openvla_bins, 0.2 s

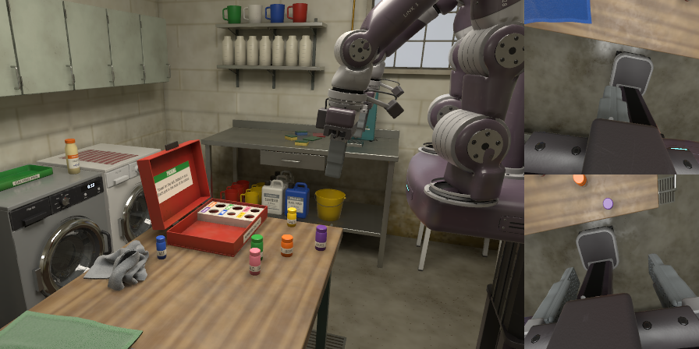R 294 -135 1157, -11 94 33, 33 -28 90, 92. L 139 -8 738, -11 94 31, 34 -26 90, 0. Base. Camera 623, 1 -96 -29

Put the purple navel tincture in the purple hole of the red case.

120 150 136 129 129 128 164 128 129 127 128 128 128 1 128 128 128
